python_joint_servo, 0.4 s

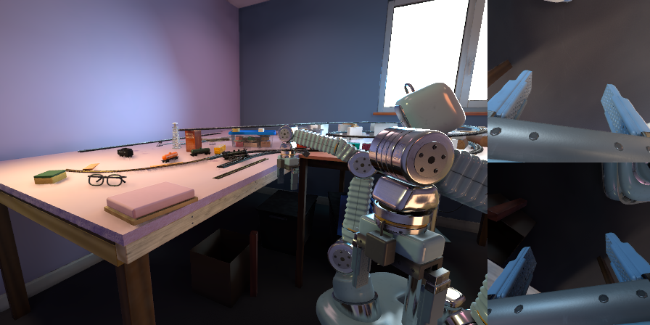R joints 59 -27 4 88 -10 102 -59, 151 -474 838, 0 0 -100, 0 100 0, 94. L joints -25 12 -1 63 -20 113 18, 425 203 878, 0 0 -100, 0 100 0, 94. Torso joints 183. Camera 756 407 1162, -40 -89 -21, -91 41 -1
right.servo_j([1.027, -0.473, 0.066, 1.543, -0.170, 1.778, -1.023])
right.gripper.move(0.094)
left.servo_j([-0.434, 0.201, -0.012, 1.092, -0.344, 1.974, 0.306])
left.gripper.move(0.094)
torso.move(0.183)

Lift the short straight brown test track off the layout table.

right.servo_j([1.026, -0.476, 0.065, 1.554, -0.171, 1.771, -1.022])
left.servo_j([-0.432, 0.195, -0.010, 1.108, -0.344, 1.966, 0.309])
torso.move(0.195)
